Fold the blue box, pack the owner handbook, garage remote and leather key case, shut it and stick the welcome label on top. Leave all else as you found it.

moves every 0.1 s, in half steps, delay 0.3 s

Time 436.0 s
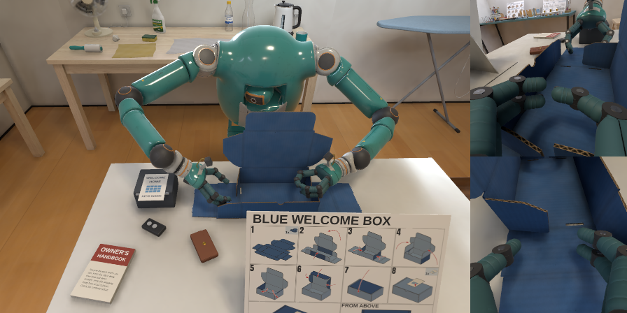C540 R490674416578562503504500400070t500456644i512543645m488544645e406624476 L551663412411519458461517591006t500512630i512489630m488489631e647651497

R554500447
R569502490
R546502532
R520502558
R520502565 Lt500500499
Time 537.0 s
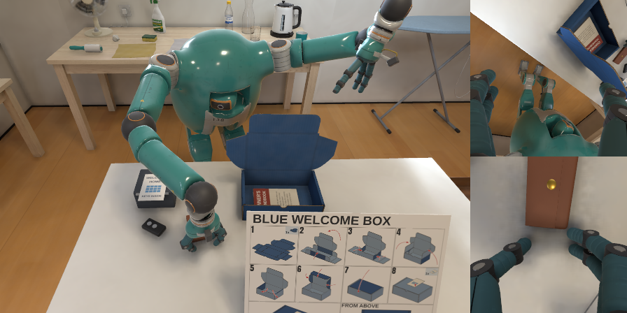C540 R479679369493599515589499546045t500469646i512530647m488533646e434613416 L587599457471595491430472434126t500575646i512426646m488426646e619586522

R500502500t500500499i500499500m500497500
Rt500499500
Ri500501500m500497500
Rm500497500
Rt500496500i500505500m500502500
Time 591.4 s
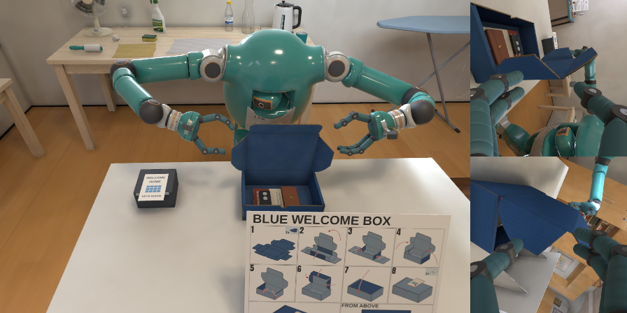C540 R493633431594532491533415542064t500459646i512540646m488540647e397611499 L581627430406532487466408520063t500541645i512461646m488461647e669632500

hold
hold
R499498502 L499498502
hold
hold
hold
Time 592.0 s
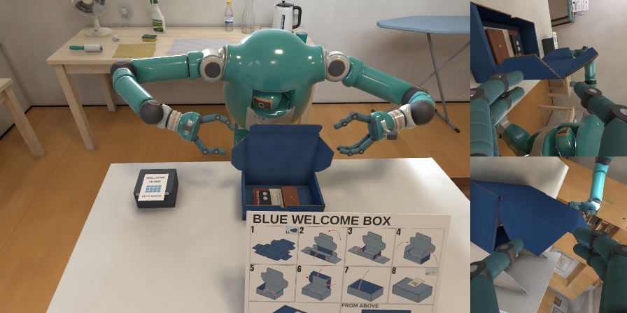C540 R493633431594532491533415542064t500459646i512540646m488540647e397611499 L581627431406532487466408520063t500541645i512461646m488461647e669631501

R526492500500498500500e506524483 L474502500
R550484497500496500500e512542463 L448502499497502501500
R555490488490492501500e520552451 L446504491485506497500
R550500482482492502500 L459508483476508496500
R544500476487496501500 L463502476476508496500
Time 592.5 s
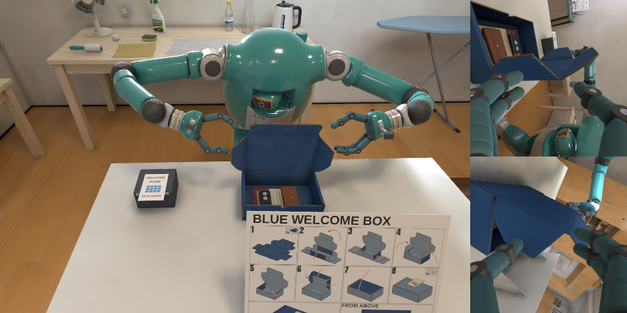C540 R497631431594532492532415542064t500459646i512540646m488540647e398612498 L577627431406532488466408521063t500541645i512461646m488461647e669631500

R536504474504498501500 L465508473489506498500
R526504471520502499500 L472506470507500500500
R515504469530506498500 L482506469525496502500
R509506472533506500500t500501500 L491508470534494503500
R506508473535506501500 L495510471537494502500
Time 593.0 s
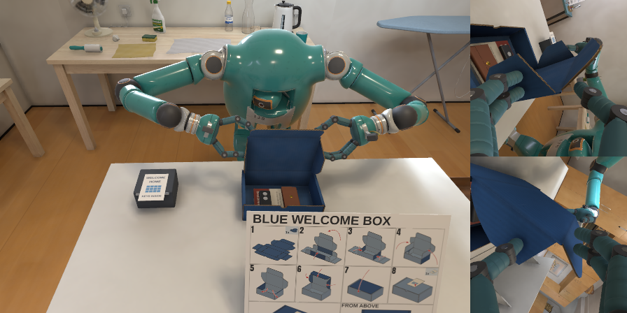C540 R508631425594533495531418547064t500458646i512540646m488540647e404622485 L566628425406532489466413535064t500541645i512460646m488461647e663635489

R503510473536506500500 L500512471537494502500
R503510473536506500500 L500512471537492502500m500501500
R503510473536506500500e516498475 L500512471537492502500
R501510472536504500500e520500473 L500512471537494502500t500499500
R502516471536504500500e523506472 L501518469538496503500
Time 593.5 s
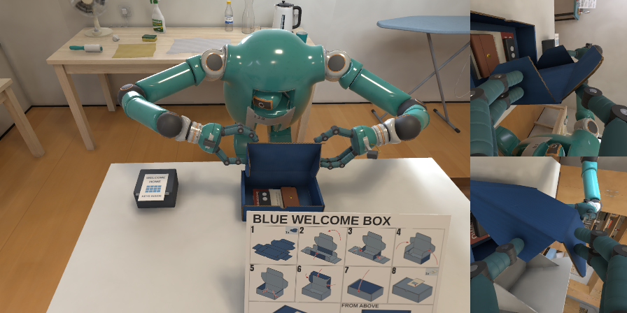C540 R510633418594534500533407517063t500460646i512540646m488540647e409623477 L564631417406534495466406505065t500542645i512460646m488459647e659634481

R502522468535502501500e527510470 L499524468538496503500
R503526466535502501500m500499500e531514467 L499530468537498502500i500501500m500501500
R503530466536500500500t500499500e533514467 L500532467537498502500t500495500i500504500m500503500
R504534469536500500500 L499536468539498502500t500492500i500506500m500505500
R502536471536500500500 L500538471539498502500t500493499
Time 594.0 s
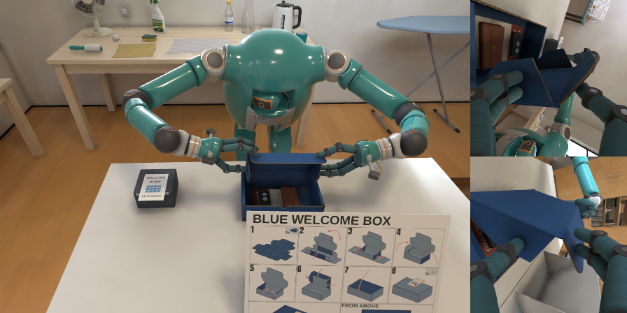C540 R510637410594534508535407485064t500459646i512540646m488541647e415624469 L565635409406534502467410472066t500542646i512460646m488458646e653633474

R503536473535500501500 L499540473538500501500
R504536476533500500500e541530477 L499540476535500501500t500496499i500500499m500504500
R503522485520500499500e528526487 L500526486521498501500t500497500i500499500m500503500
R501510496e509514497 Lt500498500i500498500
R502502501500502500500 L499504502502498501500m500502500
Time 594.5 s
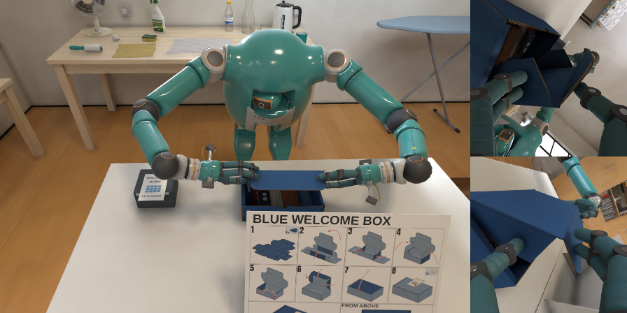C540 R510646402594530519535418455064t500459645i512540646m488540647e424628460 L565644401406530514467424444061t500540645i512466646m488459646e644635465

Lt500498500i500498500
R500500500
R493500500 Lt500499500
R465492499
R436484504e477500521 Lm500501500
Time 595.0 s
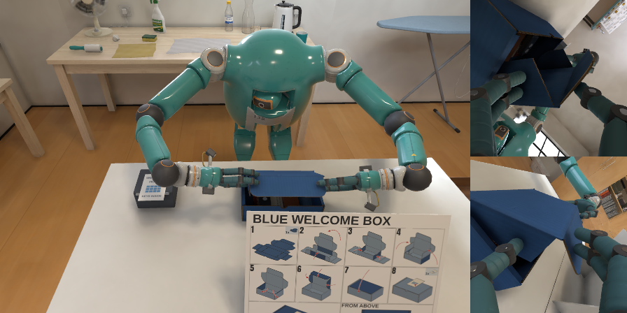C540 R511648401594529520535421450064t500459645i512540646m488540647e428632458 L565646400405529515468428439062t500541645i512464646m488459646e641636463

R434484531491504506500e448496547
R450490563482508512500e419484576 L499502497502500497500
R468494589476510515500e407462595 L502496489510500478500
R482498601472512518500e413442601 L502488482517502459500
R493500603469512518500e425426604 L503484481523502453500
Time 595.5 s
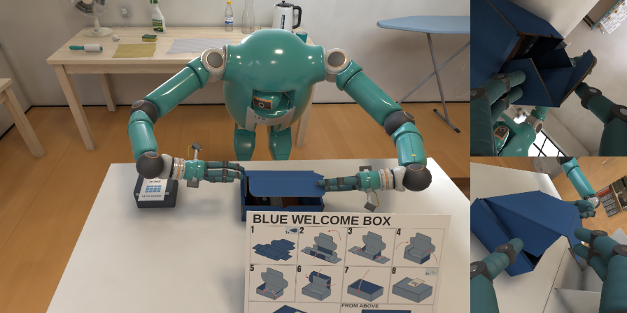C540 R500646403594531518535420451064t500458645i512540646m488540647e422631464 L565646400405529515468428439064t500541646i512463646m488458646e641636463

R506504601470508516500e444418593 L502486482528498454500t500501500i500498500
R539512583474500514500 L499484490535488465500
R571522556476494511500 L496484499541478474500
R590526534477490509500 L495486504545474479500
R596528524480488509500 L491484506544472481500
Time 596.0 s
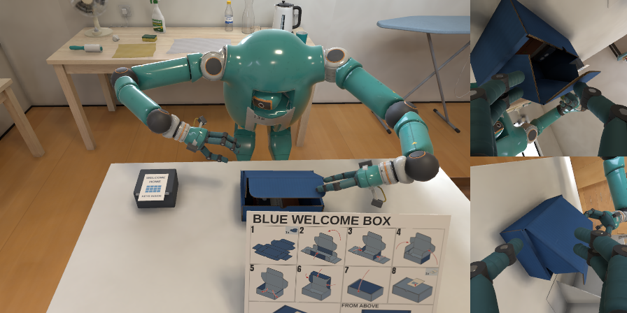C540 R497646431587549496546416471064t500458646i512540646m488540647e400614491 L565644396421557524447457427063t500541645i512462646m488459646e634622454

R598528521483486508500 L491484506544472481500
R597528520483488508500 L491484506543470482500
R593526515484490506500 L487492508530462491500
R591522507488494504500 L482498512512454500500t500499500
R589520498 L477504516500450507500
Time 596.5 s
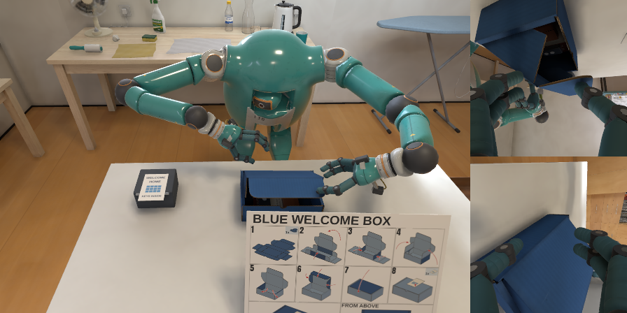C540 R522653440583555495555417493064t500458646i512540646m488540647e406620480 L564640398426561529464501407065t500542645i512461646m488459646e631615451

R586518492499498502500 L475504517495450508500t500498500
R581518489 L483502511496468507500
R578516486e573526457 L494500506
R557512478
R535506472
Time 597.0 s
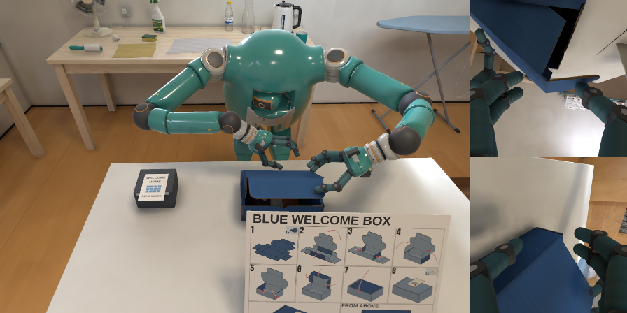C540 R546659440582557495557418501064t500458646i512540646m488540647e424632462 L558639400419558500505508400065t500542646i512461646m488459646e645616461

R514504483
R503500495
Lt500498500
R500500500
L500504500503498499500
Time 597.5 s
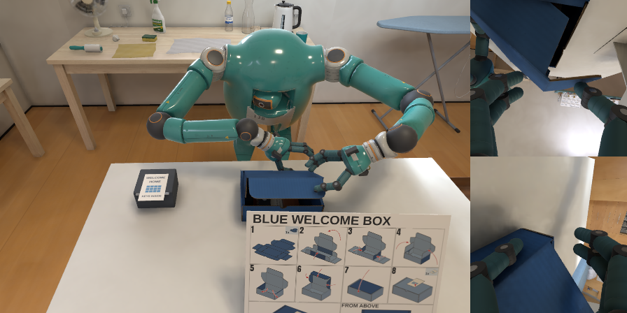C540 R557661435582557495558418501064t500458646i512540646m488540647e437636454 L558639401418557498507507401064t500541646i512461646m488459646e647616463

R496500499500498500500 L492518502516486501500
R493498500 L487532506528478501500
R493498500500498500500 L487538516523482501500
Rt500501500 L492534523512490500500
L497532534500500500500
L500530536494506498500
L499532523503502499500t500494499
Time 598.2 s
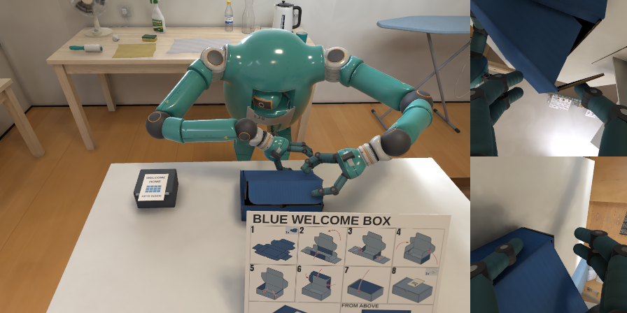C540 R556661435582558496558418502064t500458646i512540646m488540647e436636454 L556644402418557497518520404065t500543646i512461646m488459646e648617464

L496534502516492501500
L494532487523486501500t500493499
L494526477521488501500t500492500
L495512478498502499500
Rt500501500 L499500483475520498500
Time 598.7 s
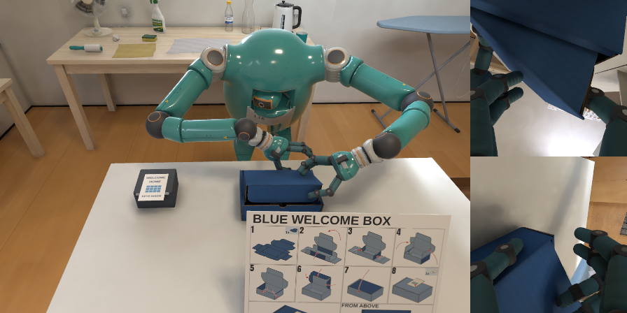C540 R556661435582558496558418502064t500459646i512540646m488540647e436636454 L555652406418557496521523405067t500544645i512461646m488459646e651620467

L500494486461528498500
L503496485456528498500i500508500
L502496487456528498500t500502500i500510500
L499496487456528498500t500504500i500510500
L497500491456528498500i500510500
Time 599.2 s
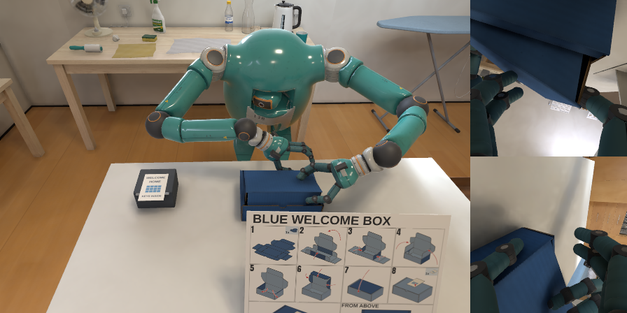C540 R556661435582558496558418502064t500459646i512540646m488540647e436636454 L554654402418557498516519403064t500538645i512453646m488459646e647622463

L494504494456530498500i500509500e493506496
L493512496459528497500
L493516496468522498500
L499500502491504499500i500502500
L506478506514488500500i500499500
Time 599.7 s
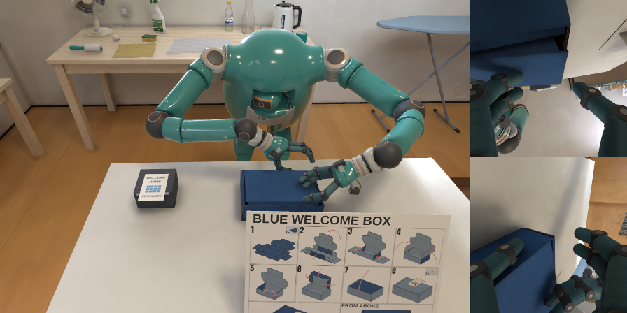C540 R556661435582557496558418502063t500459646i512540646m488540647e436636454 L554653400418557497487477404062t500540645i512462646m488459646e645625462

L508458510525482502500i500496500
L512452515525482502500i500495500
L515446517519486500500t500501500i500495500
L517446518513490502500
L508466513
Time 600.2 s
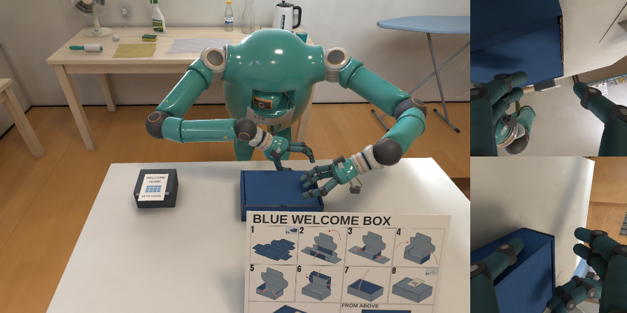C540 R556661435582557496558418502063t500459646i512540646m488540647e436636454 L554650401418557497486475404061t500540645i512465646m488459646e646623463

L502490504503498499500
L500500500
hold
R498498503t500496500i500504500m500504500 L505496503498504499500
R482484517t500487500i500512500m500513500 L531472515489518491500
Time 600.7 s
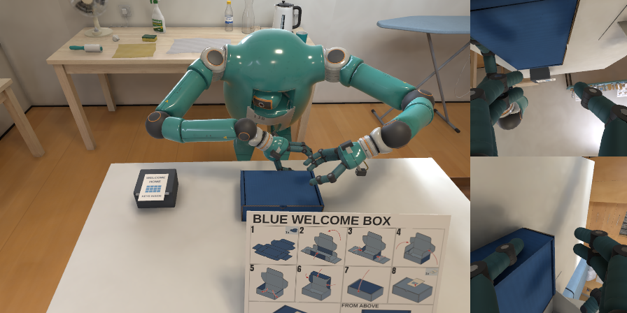C540 R556661435582557496558418502063t500459646i512540646m488540647e436636454 L557640405418558496494485401064t500541645i512460646m488459646e650617465

R463466528t500480500i500520500m500520500 L558448528480530480500
R441448524t500482500i500519500m500519500 L571436537474536474500
R426440511t500488500 L573436538474538474500
R418436502 L573434538475540472500
R416436498 L573438538475540472500
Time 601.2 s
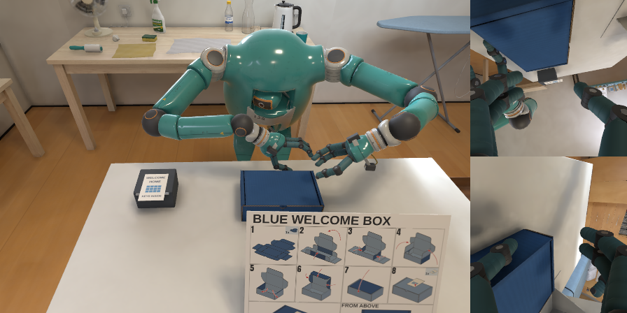C540 R552657438582557496557418502087t500447646i512551647m488551647e432633456 L563634408423564501481479404064t500541645i512460646m488459646e652612466

R415434495498498499500 L573436538475540472500
R421438494496494502500e451444549 L572436540475538472500
R440454482490478512500 L572436540475538472500
R465470470481462521500 L572436540475540472500
R491490466478452524500t500501500 L573438538477540473500e510456528
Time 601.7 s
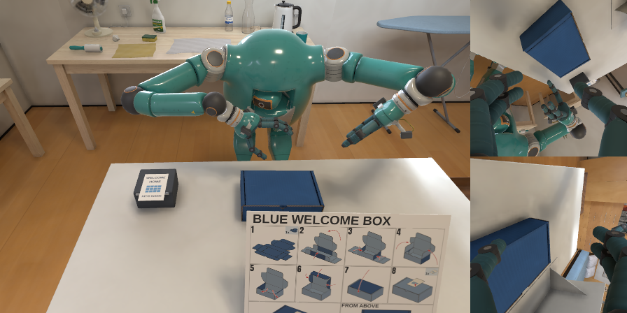C540 R530640439582557496557418503110t500435646i512563647m488563647e414619469 L584617418443582507443467425064t500541645i512460646m488459646e655599471

R507504467476450525500 L567444536478536476500e514452538
R515510469475452527500 L542464523487522484500e509466527
R517510470475454527500 L515488507e499488504
R517512466475454527500
R517512466474452526500 L498502499500500500500
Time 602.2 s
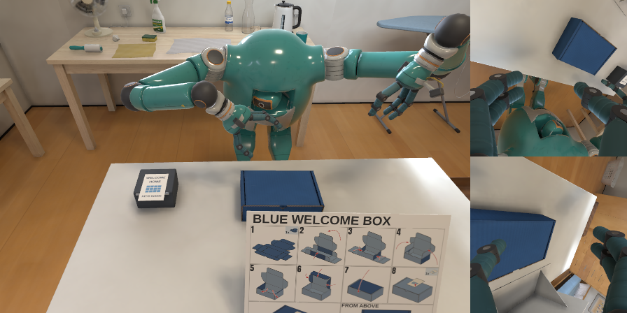C540 R521634432569571512564432536110t500436646i512563647m488563647e420615462 L604600429467594502414470458064t500541645i512460646m488459646e659587479

R517512470474452526500
R519512471475454527500
R519512471475454527500
R517512470474452526500
R517514470474452526500
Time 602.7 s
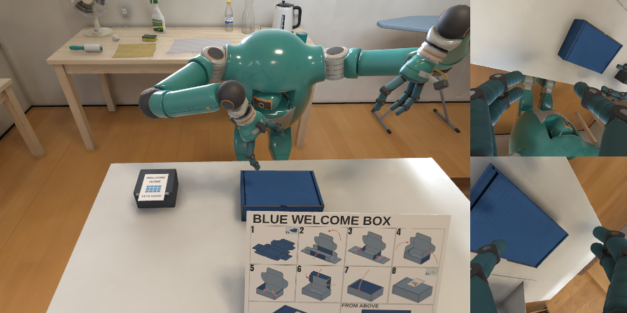C540 R525638424542589519551460576110t500436646i512563647m488563647e439611447 L606599430469595502412472462064t500541645i512460646m488459646e659586480

R517514473474454526500e555468485
R517512473474454526500e550454489
R515510474478456524500e542458494
R508508484486472515500
R503502495
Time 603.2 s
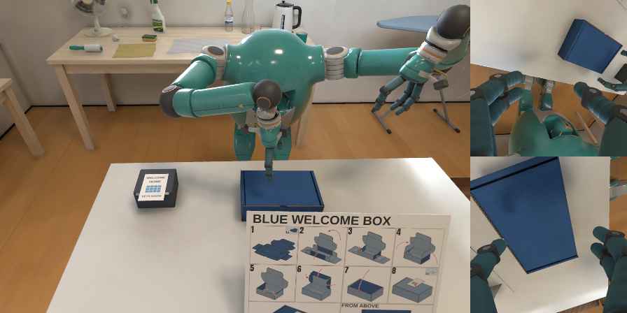C540 R529641416512599510517488598110t500436646i512563647m488563647e457605440 L606599430469595502412472462064t500541645i512460646m488459646e659586480

hold
hold
Rt500499500
Rt500493498i500506499m500506498
Rt500480493i500520494m500520494
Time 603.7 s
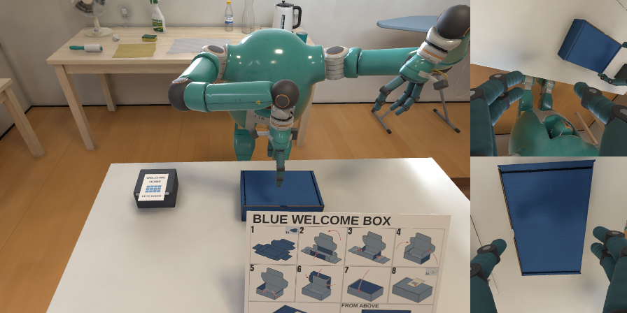C540 R530643412500600500497500600110t500436646i512563647m488563647e463599439 L606599430469595502412472462064t500541645i512460646m488459646e659586480

Rt500473487i500530487m500531487
Rt500470482i500530485m500530485
Rt500480486i500521487m500521487
hold
hold
hold
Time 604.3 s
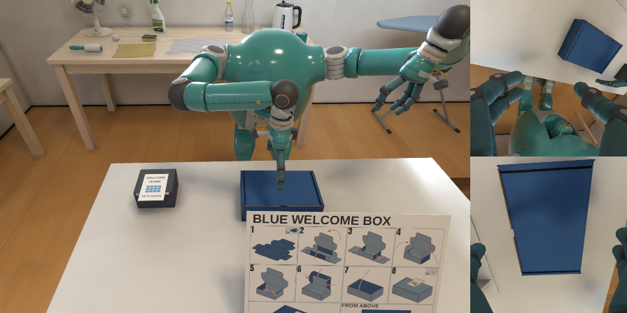C540 R530643412500600500497500600126t500409634i512591636m488592636e463599439 L606599430469595502412472462064t500541645i512460646m488459646e659586480

R498534499
R498568496
R499582494
R501578496
R499568497
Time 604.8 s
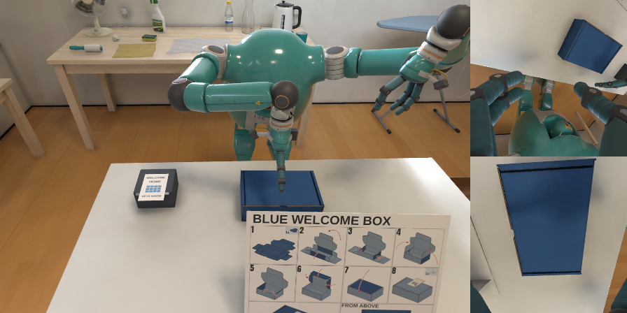C540 R530645412500600500497500600126t500398626i512601629m488602629e462601439 L606599430469595502412472462064t500541645i512460646m488459646e659586480

R498556499
R498548499
R500540500
R500522500
hold
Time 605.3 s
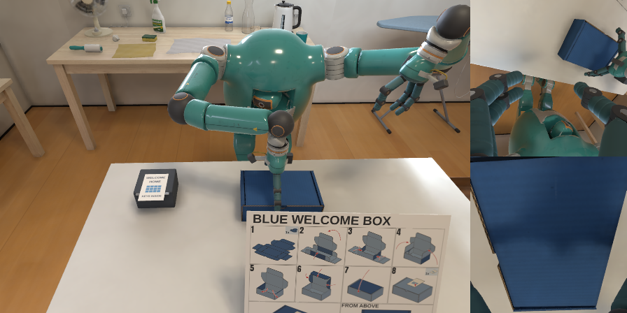C540 R530664411500600500497500600126t500398626i512601629m488602629e461611439 L606599430469595502412472462064t500541645i512460646m488459646e659586480

R500500500
hold
Rt500504504i500495503m500495503
Rt500512510i500487508m500487508
Rt500512510i500487508
Rt500513510i500501499m500499500
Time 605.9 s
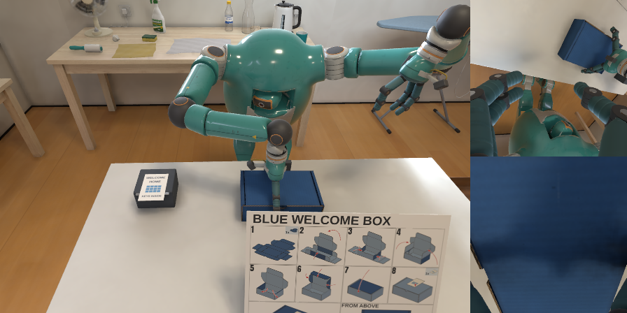C540 R530670411500600500497500600126t500398626i512601630m488602629e461614440 L606599430469595502412472462064t500541645i512460646m488459646e659586480

Rt500512509i500505497m500505497
Rt500503502i500493504m500497502
Rt500500499i500488507m500493504
Rm500492505
Ri500492504m500495503
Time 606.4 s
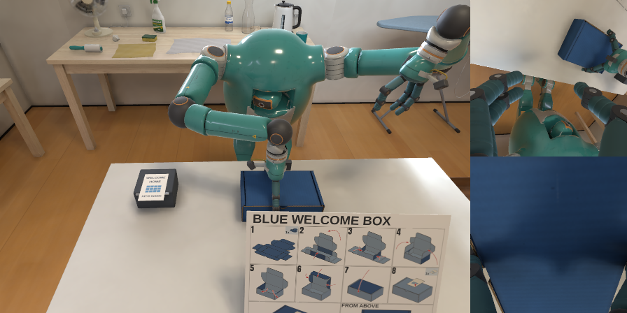C540 R530670411500600500497500600126t500411637i512595633m488595633e461614440 L606599430469595502412472462064t500541645i512460646m488459646e659586480

Ri500495503m500497501
Rm500498501
hold
R499502497m500499501
R499498497
R499498497i500495504m500498502
R499498497t500502501
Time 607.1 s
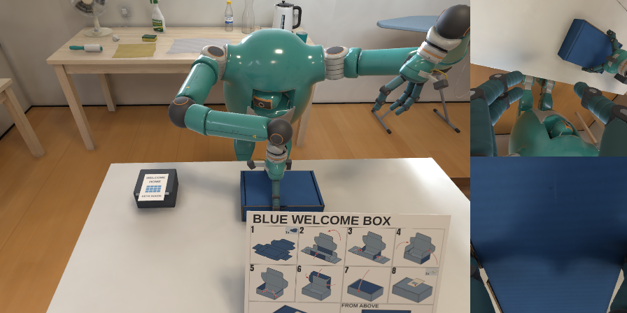C540 R530670411500600501497499600126t500410636i512590636m488591635e461614440 L606599430469595502412472462064t500541645i512460646m488459646e659586480

R498498499i500495503
Rt500502502m500498501
R500500500t500502502m500498501
Rm500498501
R497500501500504500500t500504502i500495503m500497501
R487500506500522500500e487494501
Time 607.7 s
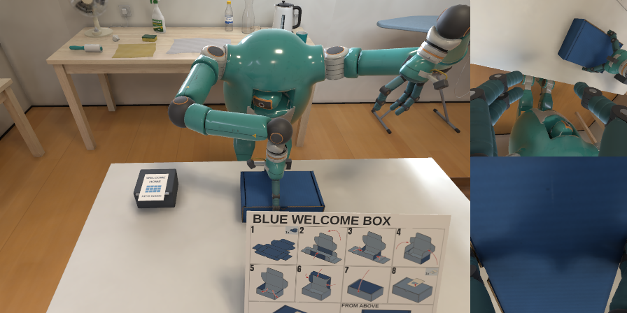C540 R530669411500600500497500600126t500410636i512588638m488589637e461614440 L606599430469595502412472462064t500541645i512460646m488459646e659586480

R474502511502542501500m500497501e473494504
R467500514500550500500t500504503m500497502
R467500514501550498500t500505503i500495503
R467502514501550498500t500506504m500497502
R464502515502552501500t500507504i500494503m500496502
R460502514502550501500t500508504m500495502
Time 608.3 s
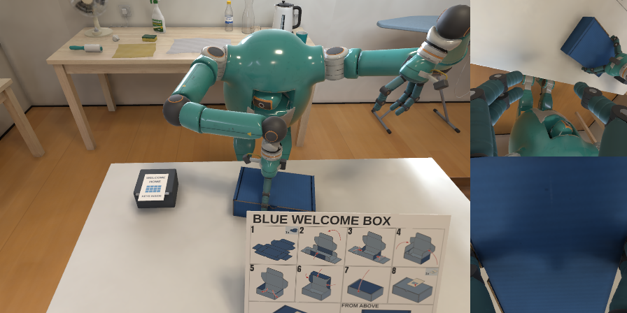C540 R525669413499600500522500598126t500411636i512587638m488587637e456613441 L606599430469595502412472462064t500541645i512460646m488459646e659586479

R456502512503550499500i500493503m500494503
R455502514503552499500t500509505i500493504
R455502514501552498500t500509505m500493504
R450502515501550498500t500510506i500493504
R444502513503550499500t500511506i500492504m500492504e449488527
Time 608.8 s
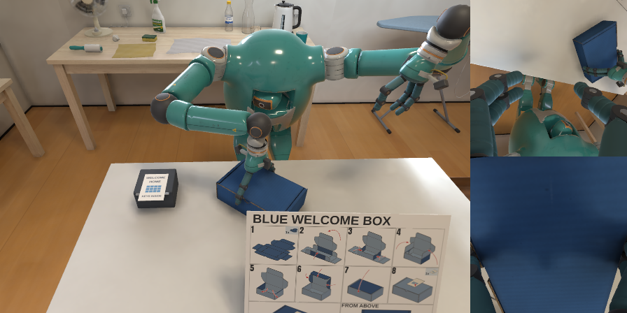C540 R515669417500600500564500577126t500412637i512586638m488586638e446614444 L606599430469595502412472462064t500541645i512460646m488459646e659586479

R434502514503552499500
R425502513501550498500t500513507i500491505m500490505
R423502512501550498500
R426502511502546497500t500514507i500490505m500489505
R439504510502530497500t500515507i500489505m500488506
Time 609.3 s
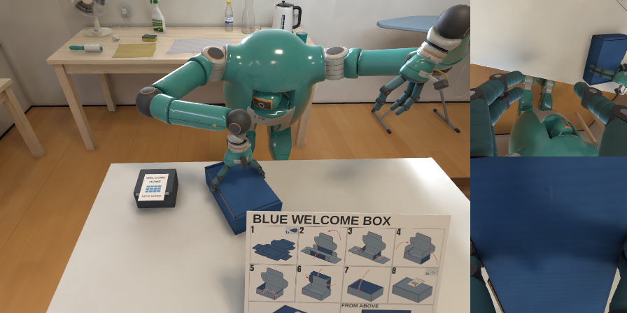C540 R502669421499600500590501543126t500412637i512586639m488586638e432612451 L606599430469595502412472462064t500541645i512460646m488459646e659586480

R455504507501514498500
R477504502t500516508i500488506m500486507
Rt500517508i500487506m500485507
Rt500518508m500484507
hold
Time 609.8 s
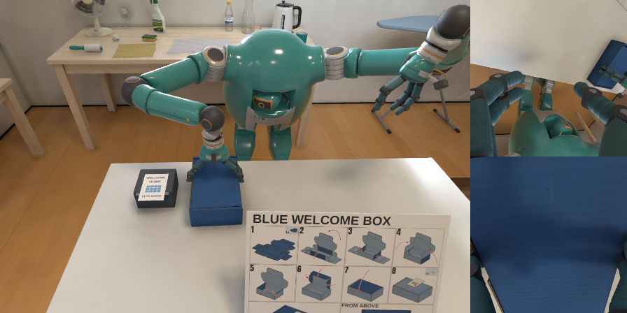C540 R483669424499600500600501506126t500413637i512586639m488586638e419609462 L606599430469595502412472462064t500541645i512460646m488459646e659586480

R500500500500500500500t500519508i500486506m500482507
hold
hold
hold
Rt500516508i500489506m500485507
R498502499t500506503i500495502m500494503
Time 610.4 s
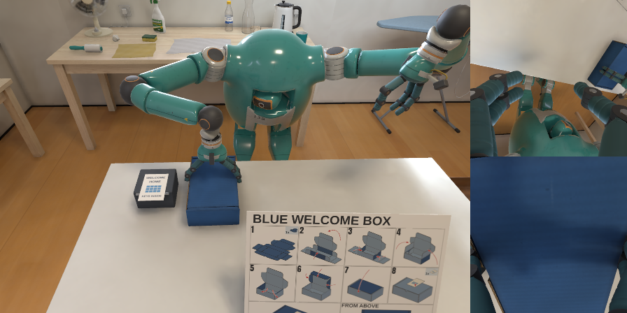C540 R482669424499600500600501506126t500414638i512586639m488585638e419609462 L606599430469595502412472462064t500541645i512460646m488459646e659586479

R498502499499498497500t500500499i500501500m500501500
Rt500499499i500501499m500502499
Rt500498498i500503498m500503498
R500500500501500498500t500496498i500504498m500504498
Rt500496497i500504497
Ri500505497m500503498
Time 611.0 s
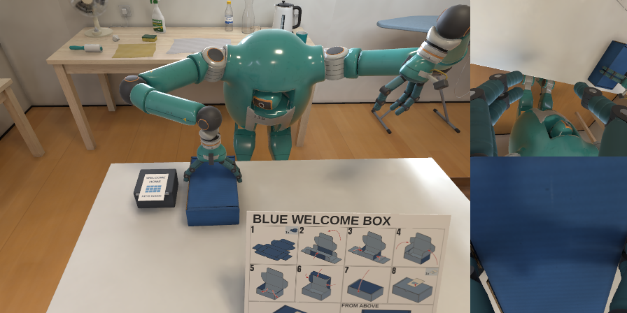C540 R482669424500600500600500506126t500411636i512588637m488588637e418609463 L606599430469595502412472462064t500541645i512460646m488459646e659586479

Rt500497498i500504497m500503498
Rt500497498i500504498m500504498
Rt500497498m500504498
Rt500497498
Rt500498499m500501499
hold
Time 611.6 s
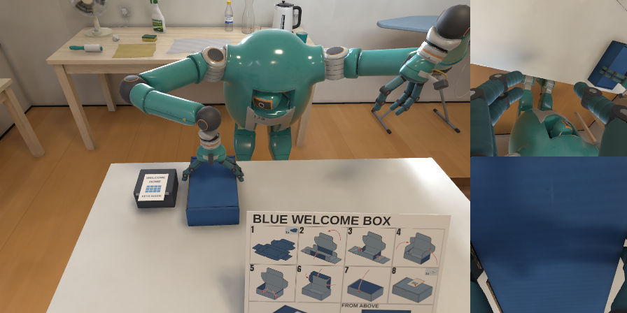C540 R482669424500600500600500506126t500406632i512594634m488593634e418609463 L606599430469595502412472462064t500541645i512460646m488459646e659586479

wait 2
R500462500
R500422500
R499408502
R499414502
R500448500
hold
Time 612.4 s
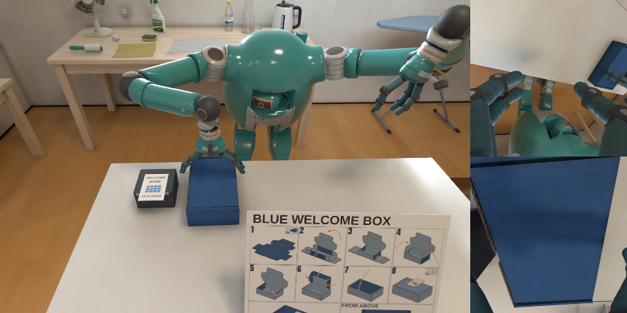C540 R482661424501600500600499506126t500403630i512596633m488596633e418606463 L606599430469595502412472462064t500541645i512460646m488459646e659586479

hold
hold
hold
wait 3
Rt500501501i500499501m500500501
Rt500506505i500494504m500494504
